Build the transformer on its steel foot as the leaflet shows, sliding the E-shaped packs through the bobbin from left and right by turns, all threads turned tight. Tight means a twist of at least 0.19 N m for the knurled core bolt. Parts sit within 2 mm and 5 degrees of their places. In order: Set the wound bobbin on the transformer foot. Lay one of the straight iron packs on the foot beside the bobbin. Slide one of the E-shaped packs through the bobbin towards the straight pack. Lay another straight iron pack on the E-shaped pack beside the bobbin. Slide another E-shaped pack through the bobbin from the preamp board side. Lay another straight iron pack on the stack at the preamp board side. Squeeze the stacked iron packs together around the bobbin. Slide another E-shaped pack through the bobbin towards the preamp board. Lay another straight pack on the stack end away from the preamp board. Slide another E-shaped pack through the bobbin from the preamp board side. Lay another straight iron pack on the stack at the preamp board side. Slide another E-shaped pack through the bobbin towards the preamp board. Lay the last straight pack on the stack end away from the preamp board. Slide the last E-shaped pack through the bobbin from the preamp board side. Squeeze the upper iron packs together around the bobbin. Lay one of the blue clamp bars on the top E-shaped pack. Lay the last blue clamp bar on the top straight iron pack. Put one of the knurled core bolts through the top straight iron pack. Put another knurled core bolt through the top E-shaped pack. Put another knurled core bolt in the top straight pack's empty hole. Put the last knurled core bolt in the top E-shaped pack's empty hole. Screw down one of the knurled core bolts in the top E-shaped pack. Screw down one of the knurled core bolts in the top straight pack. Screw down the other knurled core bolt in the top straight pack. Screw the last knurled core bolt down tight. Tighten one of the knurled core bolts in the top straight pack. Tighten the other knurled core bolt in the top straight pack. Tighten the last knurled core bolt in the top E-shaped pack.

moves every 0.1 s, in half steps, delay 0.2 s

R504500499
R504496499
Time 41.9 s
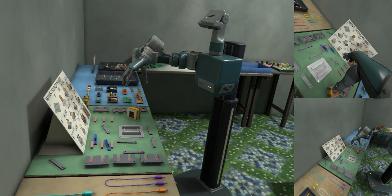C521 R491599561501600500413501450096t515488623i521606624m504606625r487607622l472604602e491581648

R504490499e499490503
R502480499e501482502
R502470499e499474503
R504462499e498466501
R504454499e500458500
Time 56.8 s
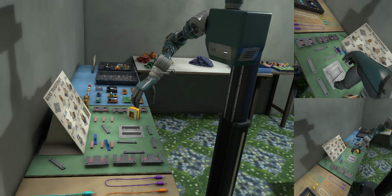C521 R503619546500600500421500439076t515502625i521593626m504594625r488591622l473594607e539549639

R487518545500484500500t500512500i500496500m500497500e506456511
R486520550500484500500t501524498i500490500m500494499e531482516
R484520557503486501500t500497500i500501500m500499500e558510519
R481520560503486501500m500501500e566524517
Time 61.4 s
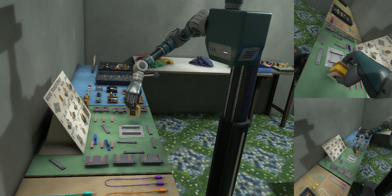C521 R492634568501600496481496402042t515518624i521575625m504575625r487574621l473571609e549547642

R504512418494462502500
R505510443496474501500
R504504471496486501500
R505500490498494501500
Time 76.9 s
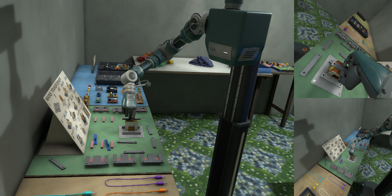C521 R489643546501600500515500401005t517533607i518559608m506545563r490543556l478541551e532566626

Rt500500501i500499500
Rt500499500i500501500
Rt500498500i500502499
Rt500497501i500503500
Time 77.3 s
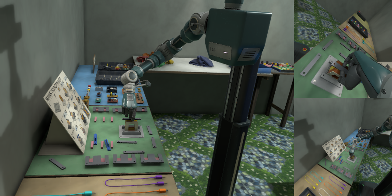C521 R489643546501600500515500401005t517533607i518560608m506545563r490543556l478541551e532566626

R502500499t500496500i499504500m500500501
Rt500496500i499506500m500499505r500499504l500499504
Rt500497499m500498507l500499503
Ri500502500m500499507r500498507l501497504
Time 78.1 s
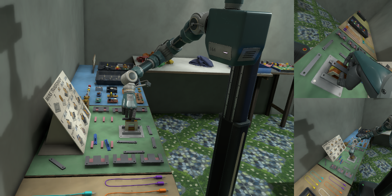C521 R489643546501600500515500401013t517527606i517567608m506544573r490540564l478538557e532566626

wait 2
R504484499498502501500t499494500i499505499l500501501
R502468499497508499500t498490501i499511500
R501470502496520495500t497487507i498515507
R501482502495530491500t498485513i498517516
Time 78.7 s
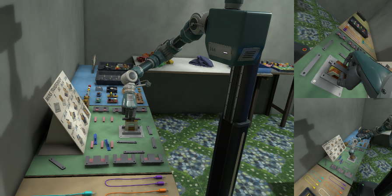C521 R489642546501600499515499401015t517525606i517568608m506544574r490540566l479539559e532565626

R503490501492536490500t499483515i499514515
R502492499490538491500t502481510i500516508
R501494502490540489500t502483503i501511502
R501494502491540488500t501488500i500511499
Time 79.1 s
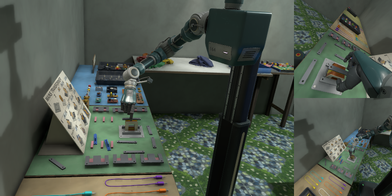C521 R489638546506600495495495400045t514506620i515590623m506544574r490540566l479539560e534562630

R501494502491542488500t499494499
R501494502490544489500
R503494501490544489500t499500500
R503494501491544486500
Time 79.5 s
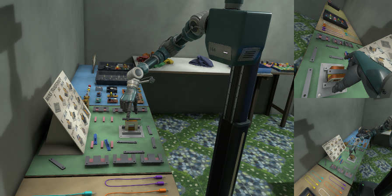C521 R488636547512598485464490407071t516488623i515605624m506544574r490540566l479539560e539560633

R503494501491546486500
R504496501489548487500
R504496501489548487500
R504496501489548487500
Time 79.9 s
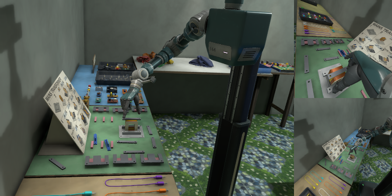C521 R488635547514595474434489425071t515488623i515606624m506544574r490540566l479539560e546560635

R504496501491546486500
R503498503491544486500
R503498501492536490500
R503498501495524493500
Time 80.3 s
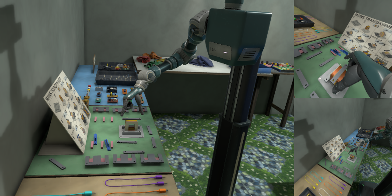C521 R489634547513592463414491450071t515488623i515606624m506544574r490540566l479539560e563571630

R502498499499512496500
hold
hold
hold
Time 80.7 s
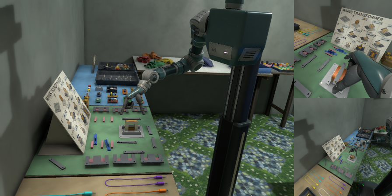C521 R489634547509589456404496472071t515488623i515606624m506544574r490540566l479539560e573578624

hold
hold
R501500496
hold
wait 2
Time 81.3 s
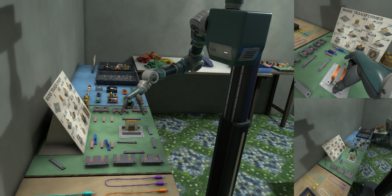C521 R489634547509589456404496472071t515488623i515606624m506544574r490540566l479539560e573578624

Ri501500500m500500501
Ri503500500m500501512
Ri506500501m499514535
Ri507501501m499537546
Rm501557535
Ri503500500m501547514
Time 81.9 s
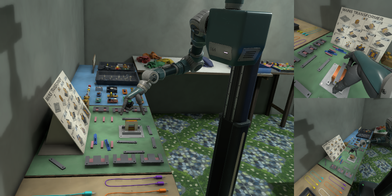C521 R489634547509589456404496472075t515488623i520606624m505550601r490540566l479539560e573578623

Rm501527502
hold
hold
R502516495500504500500
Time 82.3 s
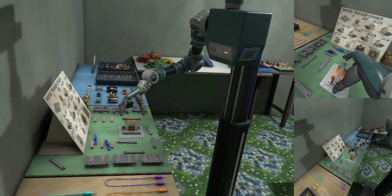C521 R489634547509589456404496472096t515488623i524604625m506605626r490540566l479539560e573578623

R502530493500508500500
R502532493500508500500
R501524496
R501514497
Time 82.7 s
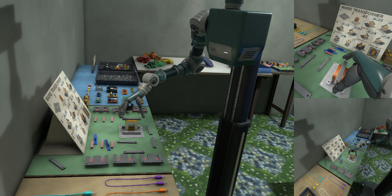C521 R489638546508589455403496476096t515488623i524604625m506606626r490540566l479539560e574581621

hold
hold
hold
Rt500505501i500496500m500495499
Rt500510501i500496500m500490499
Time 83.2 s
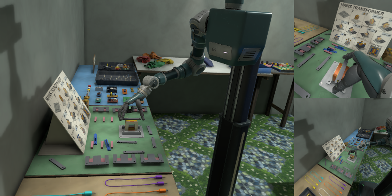C521 R489641546507589455403496476096t515488623i524604625m506606626r490540566l479539560e575582619

Rt500508501i500498500m500496500
Rt500501500
hold
Ri501505498m500499500
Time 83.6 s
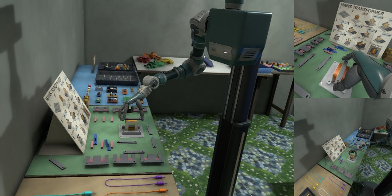C521 R489641546507589455403496476090t515494624i523596627m506602625r490540566l479539560e575582619

Rt500508501i500506498m500498500r500500499l500500499
Rt500513502i500504499m500496500r500500497l500500497
Rt500515502i500502500m500493501l501500497
Rt500512502m500491501r500500497
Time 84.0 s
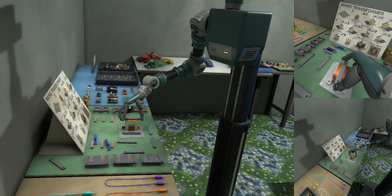C521 R489641546507589455403496476089t515495624i523596627m506603625r490540566l478539559e575582619

Rt500510501m500490501r500500497l501501498
Rm500489501l501500498
Rr500500497l500500498
Rl500500498
Rt499509501r500501497l500500498
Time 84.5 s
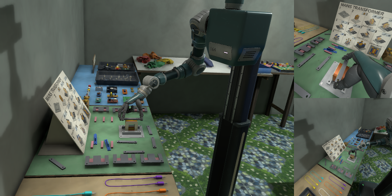C521 R489641546507589455403496476088t515498625i523598627m506604625r490540561l479540555e575582619

R501494504
R500486511r500501498l500501498
R499484526
R497490546
R497508546m501489501r500501499l500501499
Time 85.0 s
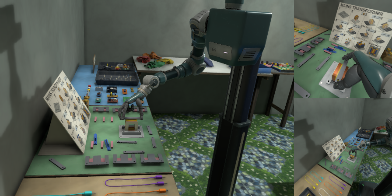C521 R489639547507589455403496477088t515498625i523598627m506604625r490541558l479540553e575581620

R498530530
R502546510
R503554497r499501499
R501548491
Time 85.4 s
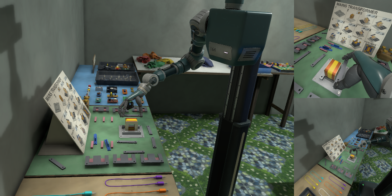C521 R488641556507589455403496476088t515498625i523598627m506604625r490542557l478541551e573575626

R501536491
R502522493
hold
hold
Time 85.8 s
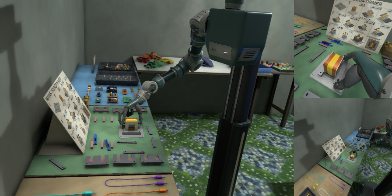C521 R488651555507589455403496476088t515498625i523598627m506604625r489542556l478542551e571578624

hold
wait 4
R502502495
R502504493500502500500
R501504496
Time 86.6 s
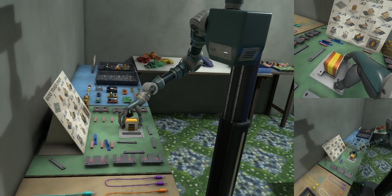C521 R488653554507589455403496477088t515498625i523598627m506604625r489542556l478542551e571578624

R501502497
R501502497
hold
hold
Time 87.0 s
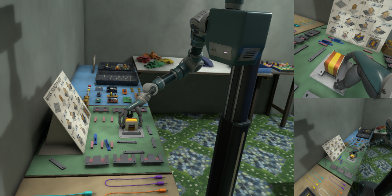C521 R488653554507589455403496477088t515498625i523598627m507604625r489542556l478542551e572579622

hold
Rt500505501m500495501
Rt501500500m500500501
Rt500499500i500501500m500501500
Rt500499500i500502500m500501500
Rt500498500i500502499m500501499
Rt500498500m500501500
Rt500493499i500505499r500500503l500499503
Ri501508498r500499504
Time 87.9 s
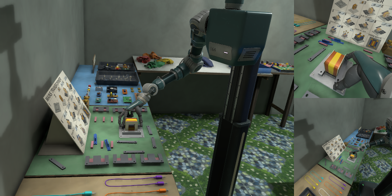C521 R488654554507589455403496477092t515495625i523598627m507606625r489542556l478542551e572580622

Ri501509497r501497504l501498506
Ri500505498r500499505l501499503
Rt500499500r500500504l500500503
Rr500501503l500500502
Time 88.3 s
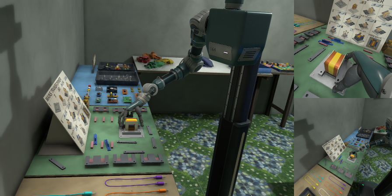C521 R488654554507589455403496477096t515489623i524604625m507607625r490541560l478540555e572580622

Rr500500502
Rr500500502l501500501
Rl501500501
Rr500500501
Rl500499501
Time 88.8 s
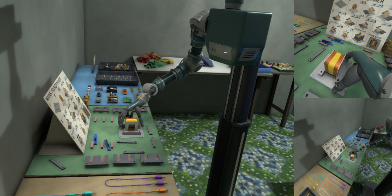C521 R488654554507589455403496477096t515488623i523606624m507607625r490541565l479540559e572580622

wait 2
R500482506
R499464515
R498442518501500502500
R495428508
R485434465507500502500
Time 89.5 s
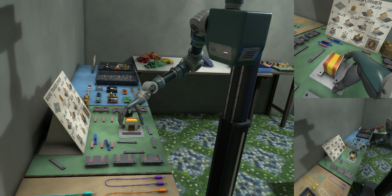C521 R488650555507589455403496477096t515488623i523606624m507607625r490540566l478539560e572577624

R473452418513500502500
R464468388516500503500
R460480378518500502500
R459490376518500502500
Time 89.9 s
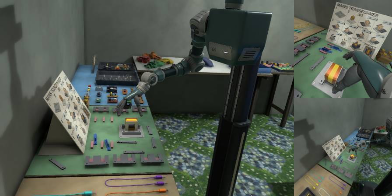C521 R485637549506591460403496477096t515488623i523606624m507607625r490540566l478539560e573582620

R460494378518500502500
R463496379518500502500
R462498378518500504500
R464504377518500504500e431516385
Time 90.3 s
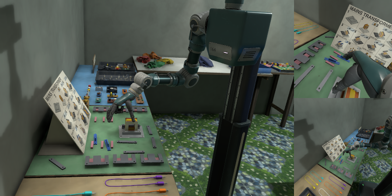C521 R475635524504596472403498477096t515488623i523606624m507607625r490540566l478539560e561597596

R465510379518500502500e417498405
R466522383518500502500e403482425
R468536388516500503500e397468433
R471546402514500503500e407462436
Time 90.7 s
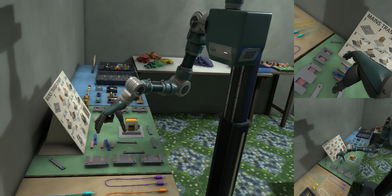C521 R467636498503599486403499476096t515488623i523606624m507607625r490540566l478539560e545600572

R476548417512500504500e432464431
R485538442507500502500e464474436
R493524462504500501500e485484452
R498510482
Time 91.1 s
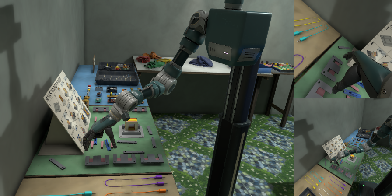C521 R459645477501600498403500477096t515488623i523606624m507607625r490540566l478539560e526593556

R502502493
hold
hold
hold
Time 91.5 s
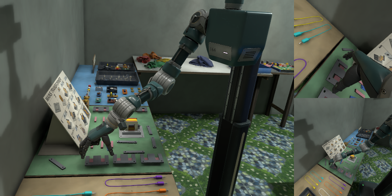C521 R458649472500600500403500477096t515488623i523606624m507607625r490540566l478539560e524591550

hold
R504500501
hold
hold
R503498501
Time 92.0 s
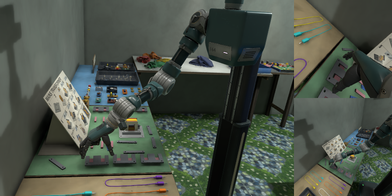C521 R458649472500600500403500477096t515488623i523606624m507607625r490540566l478539560e524591550

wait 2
Rr500499501
Ri499500500m499500500r500497512l501499504
Ri498500500m498500500r498512541l501501526
Rm498500500r497544553l497524546
Rr497561539l492560537
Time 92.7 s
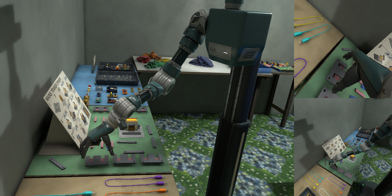C521 R458649473500600499403500477096t515488623i523606624m506607625r490537575l479538563e524591551

Rr500548513l493561514
Rr501525500l496535497
Rr500512498l500512495
R502502499t500502501i500498501m499497500r500504499l500504498
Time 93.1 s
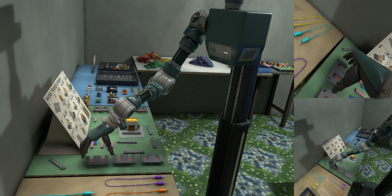C521 R458649473500600499403500477096t515488623i521606624m505607625r488598623l472596606e524591551

R501516497t500504501i500496502m499498500
R499532498t500501500i500498501m500498500
R501534497
R501526497
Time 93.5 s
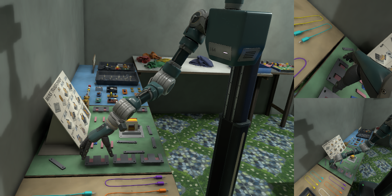C521 R458651472501600500403500477096t515490624i521603625m504605625r488604622l472603603e524591550

R495512498
R491508499503500501500t501502501
R494506500t501505502
R498504501t500507503
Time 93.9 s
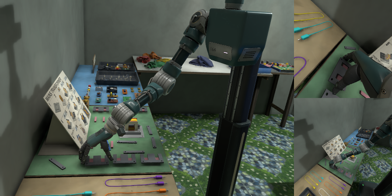C521 R457655472501600500403501477096t515485622i521604625m504604625r488604622l472603603e524591548

R503504503t500509503
R507502502
Rt500505501
hold
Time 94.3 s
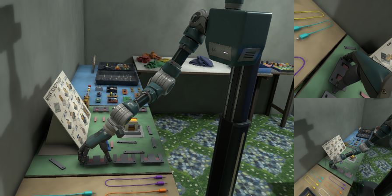C521 R456656472501600500403501477096t515489623i521604625m504604625r488604622l472603603e523590547

hold
Rt500495499i501504498m500493500r499509497l498506496
Ri502504499
Rr499509497l498506496
Ri501504498m500496500r499509496l499502499
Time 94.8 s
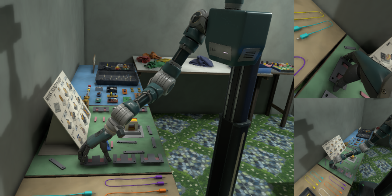C521 R456656472500600500403500477096t515491624i522605625m504602625r488606621l471604602e524590547

Ri500505498m499496501r499508497
Ri500508497m499495501r499506497l500501500
Ri500508496m499496500r499504499
Rt500499500i500504498r500503499
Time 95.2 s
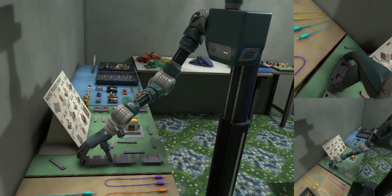C521 R456656472500600500403500477096t515487623i523610623m504597625r486619616l469610599e524590547

Rt500498499i500504498m501500499r500503499
Rt500498499m502502499
Ri500504498m503504499
Rt500498499i500504498m501503500
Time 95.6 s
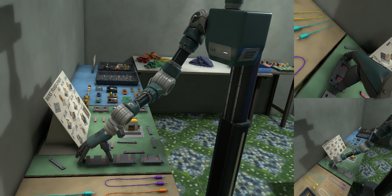C521 R456656472500600500403500477096t515485622i523616620m503595625r486624615l470609599e524590547

Rt501501501i500504498m499506500
Rt500505502i500504498m499509499
Rt500506502m499509498
Rt500503501m500507499
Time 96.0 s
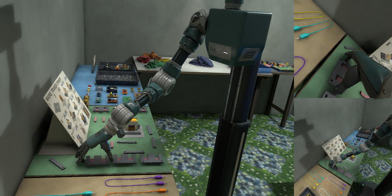C521 R456656472500600500403500477096t515484622i523621617m505600625r486625614l470609599e524590547

Rt500503501i500502499m500504500
Rt500504501m500503500
Rt500503501m500503500
Rt500501500m500503500
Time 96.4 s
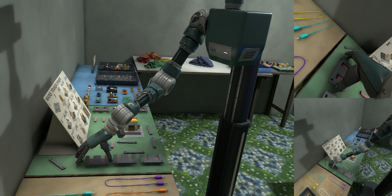C521 R456656472500600500403500477096t515488623i523622616m504610623r486625614l470609599e524590547

Rt500497499m500503500
Rt500496499m500503500
Rt500499500
Rt500499500m500502500
Rt500501500
